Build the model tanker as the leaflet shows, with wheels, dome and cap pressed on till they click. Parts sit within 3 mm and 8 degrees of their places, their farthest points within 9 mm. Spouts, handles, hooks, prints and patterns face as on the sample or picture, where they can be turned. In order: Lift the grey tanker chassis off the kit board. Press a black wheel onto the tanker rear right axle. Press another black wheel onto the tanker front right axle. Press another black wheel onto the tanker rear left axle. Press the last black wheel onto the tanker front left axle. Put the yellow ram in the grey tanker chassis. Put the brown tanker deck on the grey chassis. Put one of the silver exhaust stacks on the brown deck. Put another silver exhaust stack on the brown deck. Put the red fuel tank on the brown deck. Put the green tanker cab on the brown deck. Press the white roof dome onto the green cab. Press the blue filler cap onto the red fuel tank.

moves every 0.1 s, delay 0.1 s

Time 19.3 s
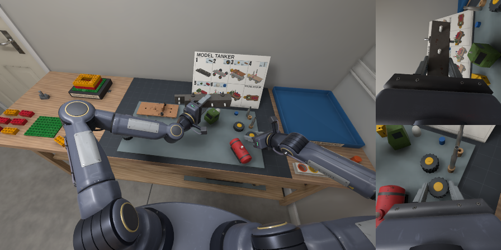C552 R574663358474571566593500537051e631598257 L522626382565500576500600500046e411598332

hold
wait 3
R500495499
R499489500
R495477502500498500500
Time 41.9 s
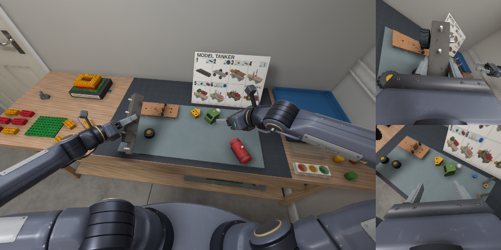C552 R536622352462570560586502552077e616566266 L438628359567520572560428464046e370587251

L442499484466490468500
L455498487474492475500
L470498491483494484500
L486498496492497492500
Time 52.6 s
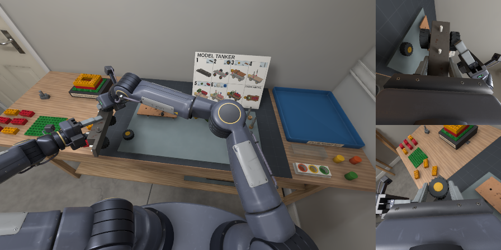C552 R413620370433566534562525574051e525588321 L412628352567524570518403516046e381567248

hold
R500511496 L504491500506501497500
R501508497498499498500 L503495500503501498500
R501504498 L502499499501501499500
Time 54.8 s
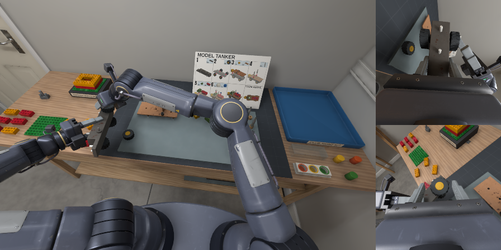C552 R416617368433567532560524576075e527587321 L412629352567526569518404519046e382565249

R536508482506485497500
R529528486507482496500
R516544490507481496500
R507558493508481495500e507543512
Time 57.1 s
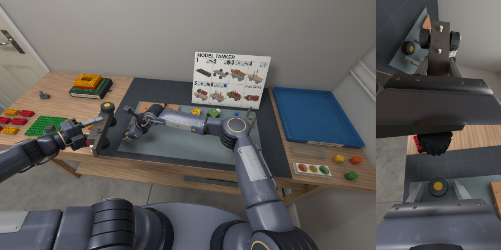C552 R424662362430571510515500599076e539615328 L412629352567527569518404519046e381566249

hold
R501499499
R501499499500500500460
R501499499500500500460
R501499498500500500460
hold
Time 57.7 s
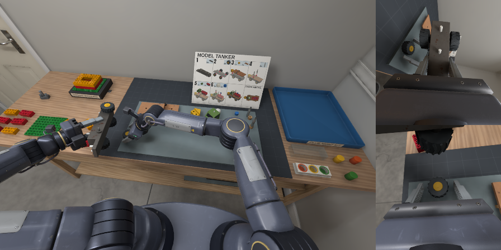C552 R424663362430571510515500599076e538616328 L412629352567527569518404519046e381566249

R501498499500500500460
R501498499500500500460
R500499499500500500490
R500499499500500500490
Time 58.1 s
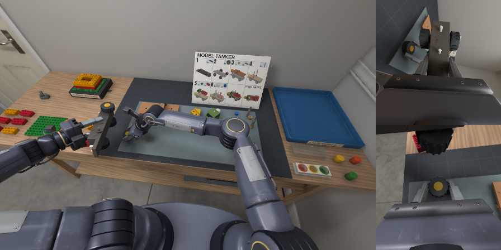C552 R424663362430571510515500599052e538616328 L412629352567527569518404519046e381566249

R501499499500500500490
hold
hold
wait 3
R501494499
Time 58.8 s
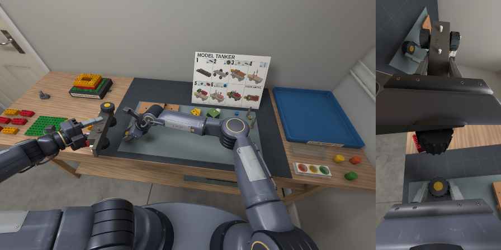C552 R424663362430571510515500599052e538616328 L412629352567527569518404519046e381566249

R501488499
R503475498500501501500
R505462496499503502500
R508449495497504503500
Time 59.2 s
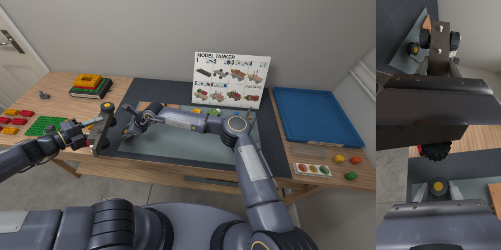C552 R424657362430571511516501599052e539613328 L412629352567527569518404519046e381566249

R510441494495505503500
R511439493495506503500
R512436493495507503500
R511438492495506503500
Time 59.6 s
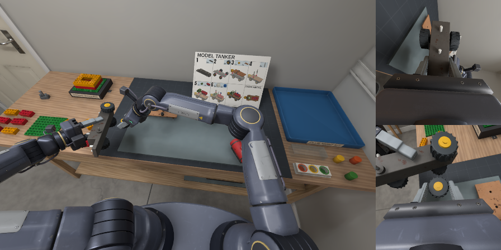C552 R428633359428568512523508597052e544601328 L412629352567526569518404519046e381566249

R510441489495506503500
R505453479495506503500
R499466469495506503500e505479493
R488480460495507504500
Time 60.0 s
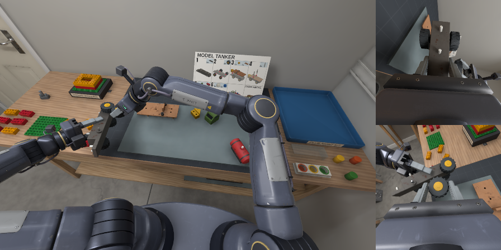C552 R431612353426566514532516594052e548588325 L412629352567527569518404519046e381566249

R479492458495506503500
R472501467496505503500
R470504480496504502500
R479506492498503502500
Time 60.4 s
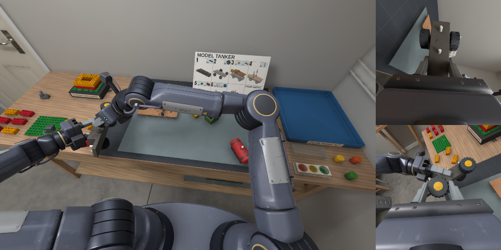C552 R421609340425564516538523589052e544580322 L412629352567526569518404519046e381566250

R489506496499502501500
hold
hold
R501499499
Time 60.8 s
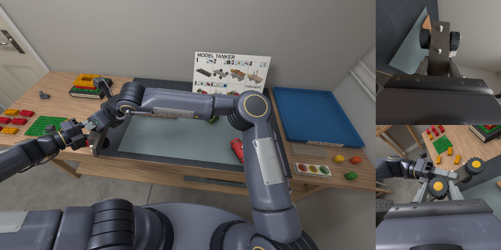C552 R417611338424563517540525588052e539580322 L412629352567527569518404519046e381566250

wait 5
R501499499501500502500
R501500498501500503500
R502501498501501504500
R502500498501501504500
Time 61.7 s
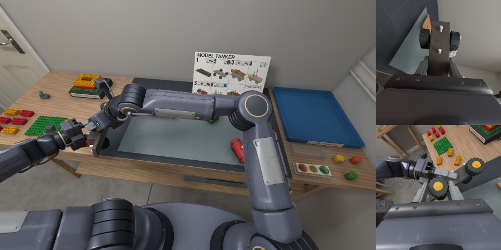C552 R416611338423561517540525588052e540581322 L412629352567527569518404519046e381566249

hold
hold
hold
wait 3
R500501499501500500500
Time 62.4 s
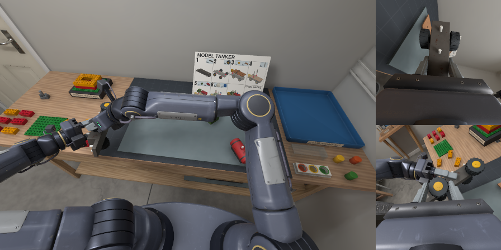C552 R417611338421559518540526588052e541581322 L412629352567527569518404519046e381566249

R500503498
R499506497
R499508497
R499511497
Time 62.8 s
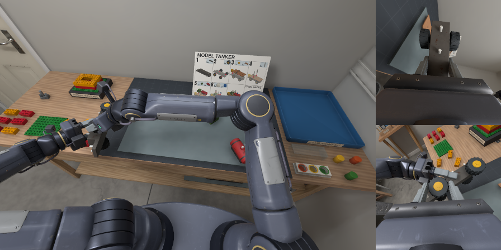C552 R416613338421559519540525588052e541581322 L412629352567527569519404519046e381566249

R499512497
R500511497
hold
hold
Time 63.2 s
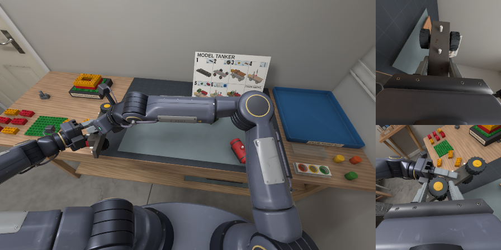C552 R416614337420558519539525588052e541581322 L411630352567527569521404517046e381567249

hold
R501500499
R502493501
R502493501
hold
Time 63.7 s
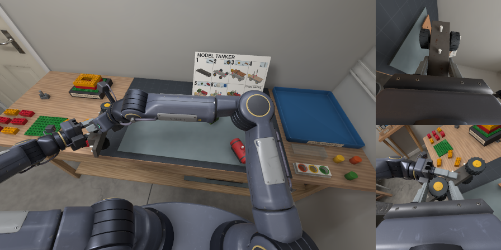C552 R416612338421559519540525588052e541581322 L412629352567526569518404519046e381566249

R501498499
hold
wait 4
R501501498
R501504498
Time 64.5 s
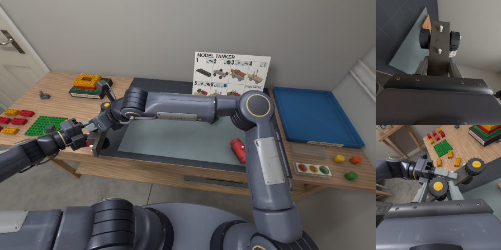C552 R416612338421559519540525588052e541580322 L412629352567527569518404519046e381566249

R500506498
R500508498500501500500
R499510497
R499511497
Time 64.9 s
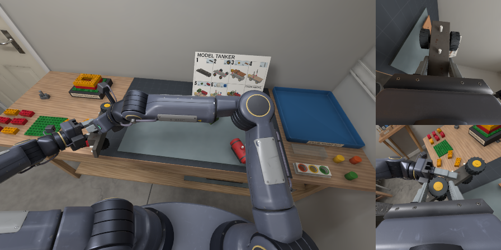C552 R416613338421558519540525588052e541581322 L412630352567527569520404518046e381566249

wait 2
R500509498
hold
R500507498
R501501499
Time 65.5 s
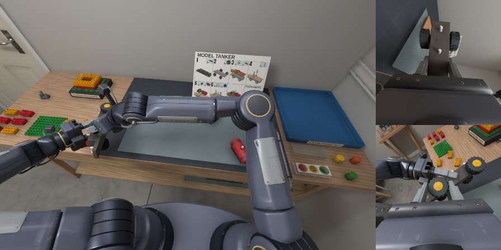C552 R416614337421557520540525588052e541580322 L412630352567527569521404517046e381567249

R502495501
R502495500
hold
R501499499
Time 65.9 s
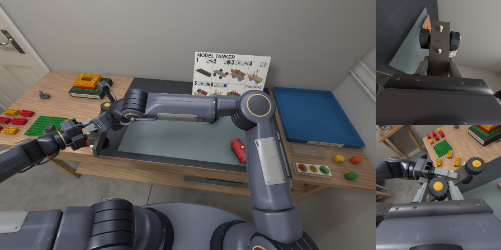C552 R416612338421559519540525588052e541580322 L412629352567526569518404519046e381566249

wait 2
R501501499
R500502499
hold
R500502498
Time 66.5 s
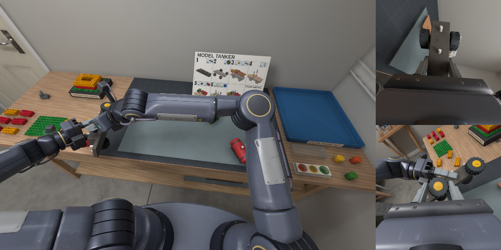C552 R416612338421559519540525588052e541580322 L412629352567527569519404519046e381566249

hold
R501502499
R501502499
R500502498
hold
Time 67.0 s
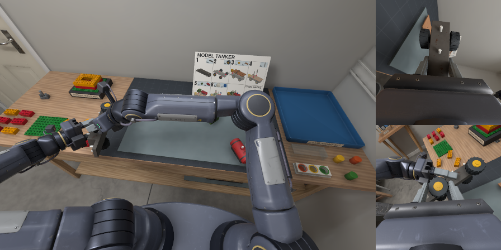C552 R416613338421558519540525588052e541580322 L412629352567527569519404519046e381566249

R499502498
R499503499
hold
R501502498
hold
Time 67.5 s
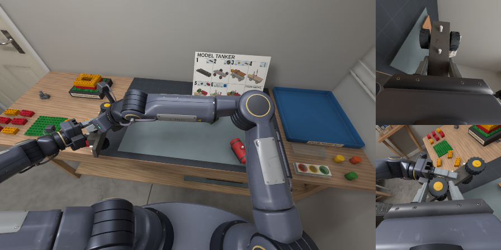C552 R416613338421559519540525588052e541580322 L412629352567526569519404518046e381566249

hold
R500503498
R499503499
R499503500
R501503498
